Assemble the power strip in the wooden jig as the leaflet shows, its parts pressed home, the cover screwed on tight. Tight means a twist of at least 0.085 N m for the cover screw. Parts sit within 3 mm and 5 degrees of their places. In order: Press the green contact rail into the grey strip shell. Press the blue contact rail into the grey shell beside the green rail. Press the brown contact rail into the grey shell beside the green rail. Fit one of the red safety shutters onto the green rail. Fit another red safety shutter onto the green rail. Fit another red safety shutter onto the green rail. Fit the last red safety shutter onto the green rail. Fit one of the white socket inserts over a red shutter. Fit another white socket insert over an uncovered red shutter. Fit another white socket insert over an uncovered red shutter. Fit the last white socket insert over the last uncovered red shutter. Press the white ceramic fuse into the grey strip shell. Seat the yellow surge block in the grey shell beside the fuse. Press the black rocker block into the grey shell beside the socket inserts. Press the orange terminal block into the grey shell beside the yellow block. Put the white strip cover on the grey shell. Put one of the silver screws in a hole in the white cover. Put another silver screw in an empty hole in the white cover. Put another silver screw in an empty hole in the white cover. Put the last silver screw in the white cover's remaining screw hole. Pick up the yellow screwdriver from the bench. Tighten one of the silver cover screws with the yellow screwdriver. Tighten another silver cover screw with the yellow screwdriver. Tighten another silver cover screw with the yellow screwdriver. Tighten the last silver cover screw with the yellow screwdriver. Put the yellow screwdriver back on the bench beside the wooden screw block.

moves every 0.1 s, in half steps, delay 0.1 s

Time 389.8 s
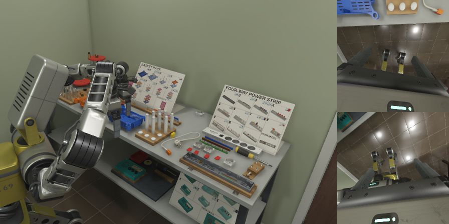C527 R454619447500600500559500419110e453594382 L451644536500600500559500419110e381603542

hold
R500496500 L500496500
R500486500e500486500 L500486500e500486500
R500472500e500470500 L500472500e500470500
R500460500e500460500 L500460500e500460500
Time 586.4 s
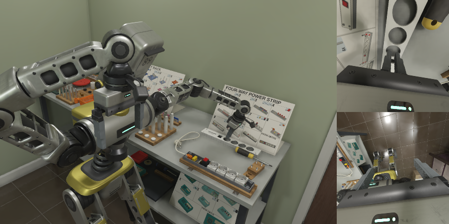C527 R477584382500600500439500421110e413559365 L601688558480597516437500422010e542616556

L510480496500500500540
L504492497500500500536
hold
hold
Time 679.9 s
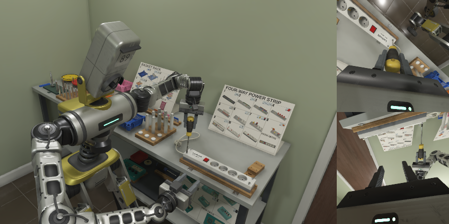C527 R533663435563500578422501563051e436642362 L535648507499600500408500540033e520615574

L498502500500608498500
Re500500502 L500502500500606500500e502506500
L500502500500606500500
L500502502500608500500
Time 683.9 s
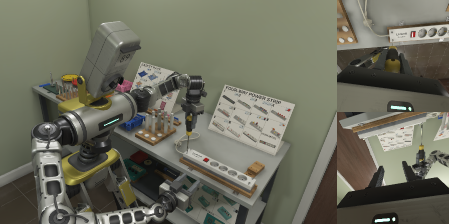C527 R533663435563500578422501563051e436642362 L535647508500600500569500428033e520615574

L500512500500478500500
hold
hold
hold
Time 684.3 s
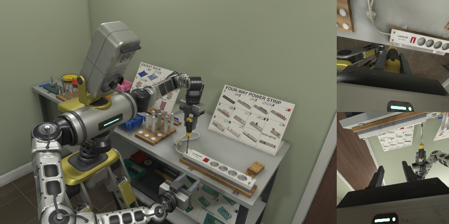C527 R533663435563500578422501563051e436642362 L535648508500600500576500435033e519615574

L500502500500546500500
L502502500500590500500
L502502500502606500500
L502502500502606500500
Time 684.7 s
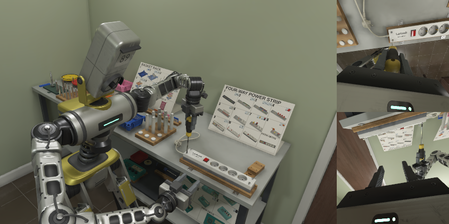C527 R533663435563500578422501563051e436642362 L536648507500600500532500405033e519615574

L500502500500606500500
L500502500500608500500
L500502500500608500500
L500502500502606500500
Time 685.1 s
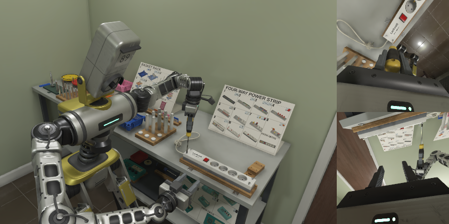C527 R533663435563500578422501563051e436642362 L536648507499600500454499411033e519615574

L500502500502606498500
L500502500500608498500
L500502500500608500500
L500502500502606500500
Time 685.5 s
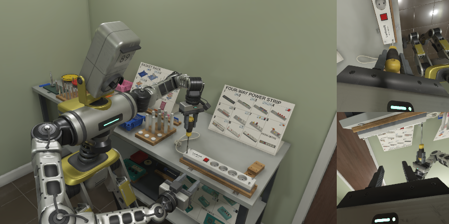C527 R533663435563500578422501563051e436642362 L535648507500600500404499472033e519615574

L500502500502606500500
L500502500500606498500
L500502502500606498500
L500502502500608500500
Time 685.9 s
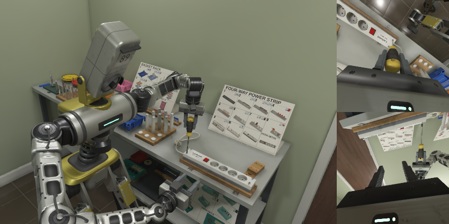C527 R533663435563500578422501563051e436642362 L535648507500600500413500549033e519615574

L500502500500608500500e502504502
L500502500500606498500
L500502502500606498500
L500502502500608500500
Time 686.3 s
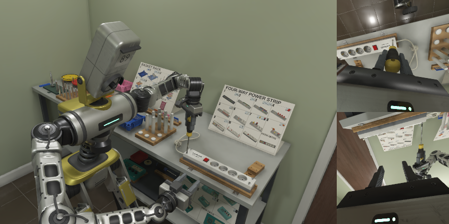C527 R533663435563500578422501563051e436642362 L535648507500600500475500597033e519615574

L500502502500608500500
L500502502500606500500
L500502502500606500500
L500502500500600500500
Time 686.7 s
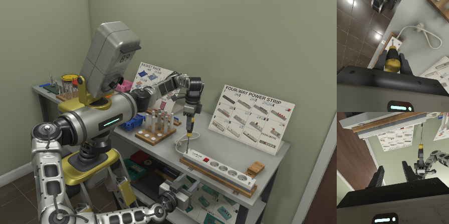C527 R533663435563500578422501563051e436642362 L535648508500600500553500585033e519615575

L500502500500562500500
L500502500500522500500
hold
hold
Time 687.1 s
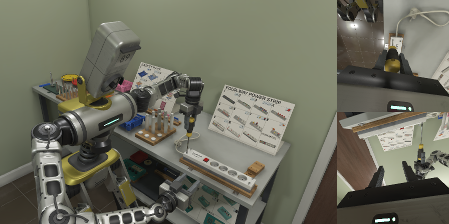C527 R533663435563500578422501563051e436642362 L535648508500600500574500567033e519615575

hold
L500494500500494500500
L500490500500482500500
L500490500500446500500
L500496500500412500500
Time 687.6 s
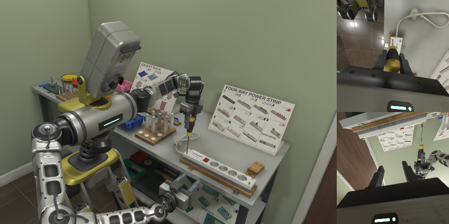C527 R533663435563500578422501563051e436642362 L535647508500600500567500575033e519615574

L500500498500396500500e506504499
L500500498500394500500
L500498498500394500500
L500500500500394500500
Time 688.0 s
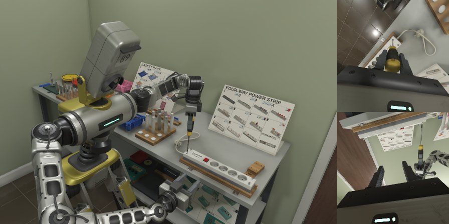C527 R533663435563500578422501563051e436642362 L535647507500600500496500600033e520615574

L500500500500394500500
L500500500500394500500
L500500498500392500500
L502500498500392500500
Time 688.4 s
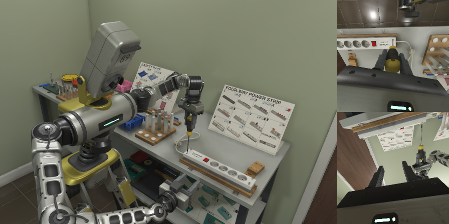C527 R533663435563500578422501563051e436642362 L535647507500600500425500566033e520615574

L502498500500394500500
L502498502500394502500
L500500500500394500500
L500500500500394500500
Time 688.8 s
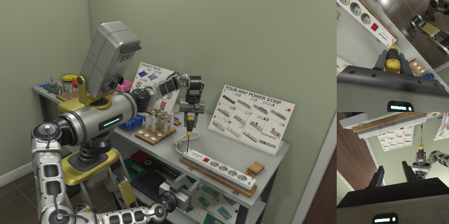C527 R533663435563500578422501563051e436642362 L535647507500600500400500492033e520615574

L500500500500394500500e502504502
L502500502500400500500
L500506500500438500500
L500512500500478500500
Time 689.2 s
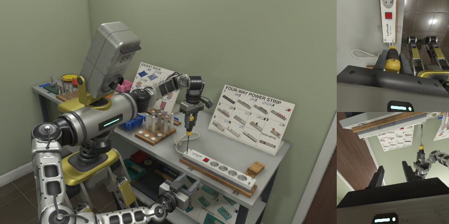C527 R533663435563500578422501563051e436642362 L536647507500600500432500427033e520615574

hold
hold
hold
L500502500500542500500
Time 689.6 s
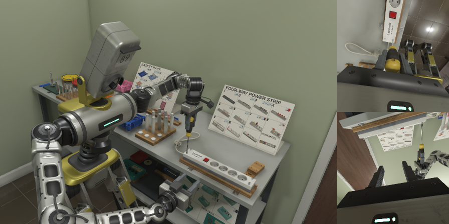C527 R533663435563500578422501563051e436642362 L535648507499600500435499424033e519615574

L500502500500584500500
L500502500500598498500
L498502500500596498500
L500502500502576500500
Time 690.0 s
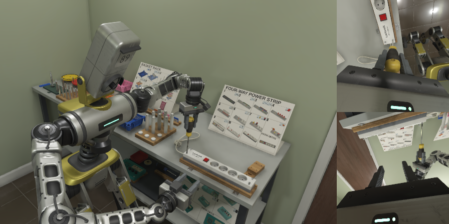C527 R533663435563500578422501563051e436642362 L535648507500600500404499473033e519615574

L500502500502554500500
L500502500500534500500
L500502500500520500500
L500502500500514500500
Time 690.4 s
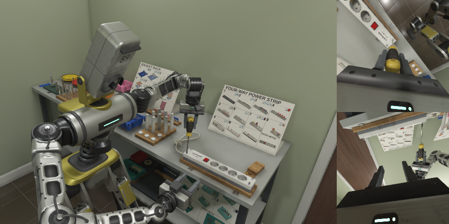C527 R533663435563500578422501563051e436642362 L535648507500600500400500509033e520615574

L500502500500514500500
L500502500500514500500
L500502500500516500500
L500502500500526500500
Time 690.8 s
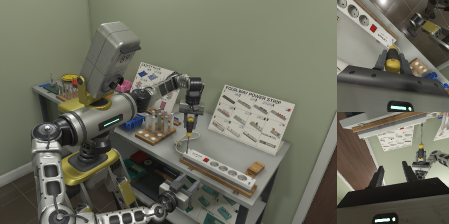C527 R533663435563500578422501563051e436642362 L535648507500600500402500520033e520615574

L500502500500538500500
L500502500500544500500
L500502500500544500500
L500502500500544500500
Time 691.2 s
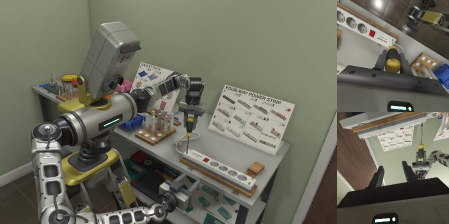C527 R533663435563500578422501563051e436642362 L535648507500600500412500547033e520615574

L500502500500544500500
L500502500500544500500
L500502500500544500500
L500502500500544500500
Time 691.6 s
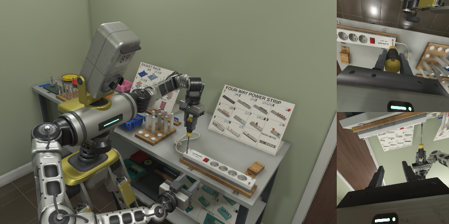C527 R533663435563500578422501563051e436642362 L535648507500600500432500574033e520615574

L500502500500544500500
L500502502500544498500e500504502
L500502502500544498500
L500502500500544500500
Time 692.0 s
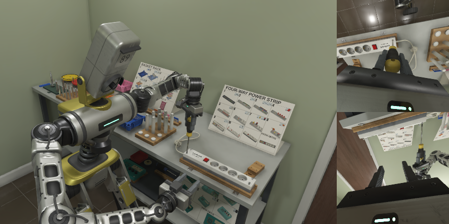C527 R533663435563500578422501563051e436642362 L535648507500600500460500592033e519616574

L500502500500544500500
L500502500500546500500
L500502500500544500500
L500500500500484500500
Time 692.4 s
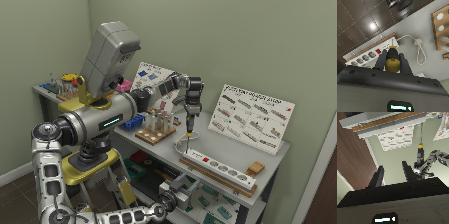C527 R533663435563500578422501563051e436642362 L535648507500600500491500600033e519616574

hold
hold
hold
hold
L500502500500516500500
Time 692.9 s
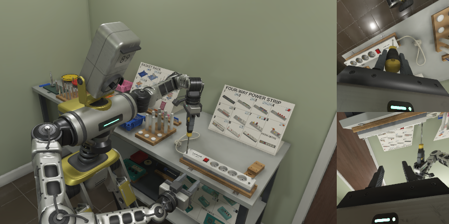C527 R533663435563500578422501563051e436642362 L535648507500600500480500598033e519615574

L500504500500530500500
L500504500500522500500
hold
hold
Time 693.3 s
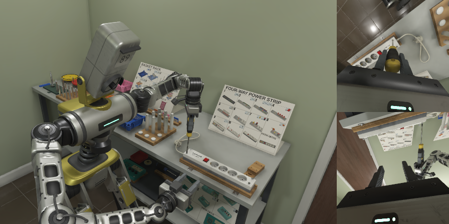C527 R533663435563500578422501563051e436642362 L535648507500600500494500600033e519615574

L500496500500494500500e494482503
L500492500500482500500
L500492500500446500500
L500496500500412500500
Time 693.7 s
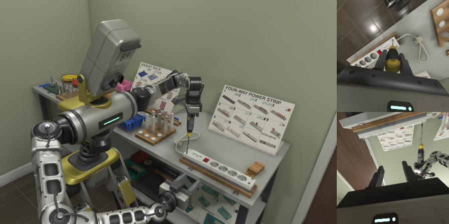C527 R533663435563500578422501563051e436642363 L535648507500600500483500599033e519613575

L500498500500396500500
L500498500500392500500
L502498500500390500500
L502500500500390500500
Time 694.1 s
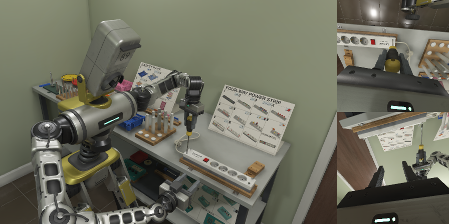C527 R533663435563500578422501563051e436641363 L535647507500600500419500558033e519613575

L502500500500392500500
L500500500500400500500
L500506500500436500500
L500512500
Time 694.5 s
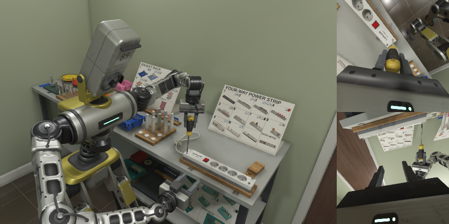C527 R533663435563500578422501563051e436641363 L535647507500600500401500487033e518612575

hold
L500504500
hold
hold
L500504500500518500500
